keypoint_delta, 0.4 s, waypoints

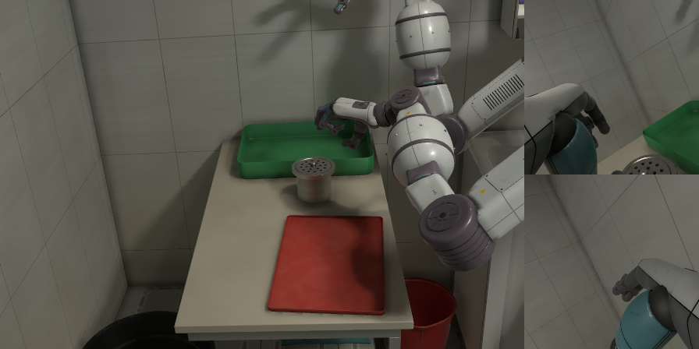R 139 411 1830, -83 42 -37, -51 -28 82, 119, tips 21 -14 152, 30 130 154, 6 130 155. L 136 737 1631, -44 82 35, 80 54 -26, 38, tips 22 -18 143, 23 -98 145, 9 -54 92. Camera 947, -3 46 89, 100 7 0

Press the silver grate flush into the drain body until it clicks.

done
